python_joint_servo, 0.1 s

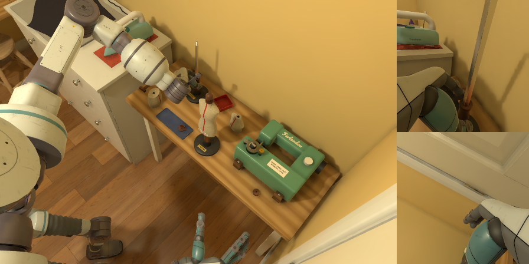R joints 27 17 -9 136 19 -31 95, 641 -82 1022, 50 86 12, 86 -50 1, 119, tips 21 -14 152, 30 130 154, 6 130 155. L joints -28 105 30 114 -143 87 0, 634 651 857, 57 28 -77, 43 -90 -1, 31, tips 22 -31 153, 34 -83 154, 9 -84 154. Torso joints 394. Base. Camera 544 -291 1930, 6 52 -85, 99 -10 0
right.servo_j([0.463, 0.295, -0.157, 2.368, 0.334, -0.548, 1.653])
right.gripper.move(0.119)
right.move_thumb(0.021, -0.014, 0.152)
right.move_index(0.030, 0.130, 0.154)
right.move_middle(0.006, 0.130, 0.155)
left.servo_j([-0.494, 1.824, 0.515, 1.989, -2.498, 1.513, -0.001])
left.gripper.move(0.031)
left.move_thumb(0.022, -0.031, 0.153)
left.move_index(0.034, -0.083, 0.154)
left.move_middle(0.009, -0.084, 0.154)
torso.move(0.394)
base.move(0.000, 0.000, 0.000)

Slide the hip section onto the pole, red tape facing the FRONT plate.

left.gripper.move(0.036)
left.move_thumb(0.021, -0.030, 0.153)
left.move_index(0.034, -0.086, 0.154)
left.move_middle(0.009, -0.086, 0.154)
